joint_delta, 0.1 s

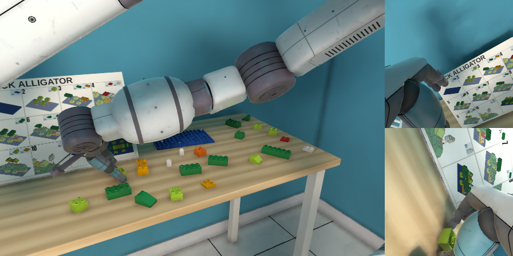R joints 56 -15 -88 57 3 -98 64, 600 243 761, 1 -57 -82, 100 2 0, 29, tips 22 24 153, 22 92 155, 8 54 92. L joints 33 53 -3 112 50 -89 20, 637 451 1133, 0 0 -100, -100 0 0, 119, tips 21 14 152, 30 -130 154, 6 -130 154. Torso joints 561. Base. Camera -151 461 1199, 78 -50 -37, -53 -85 1

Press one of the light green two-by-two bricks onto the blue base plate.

R499502500501499502501499t500500500i500501500m500500500 B500500500
